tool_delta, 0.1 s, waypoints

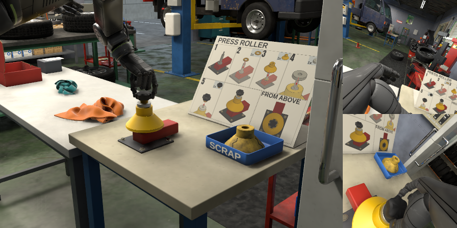R -82 281 999, 0 100 0, 88 0 -47, 23, tips 7 16 104, 18 65 106, 5 38 53, -8 35 47, -18 35 43. L -313 54 1192, 83 47 -28, -33 2 -94, 81, tips 13 10 103, 18 -89 104, 3 -89 105, -11 -90 102, -24 -88 86. Base. Camera 427, 0 32 95, 100 1 0

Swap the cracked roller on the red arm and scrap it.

R499501500500500487486t515530490i499470491m500500500r500501499l500500500 L500502499500500500500 B500500500
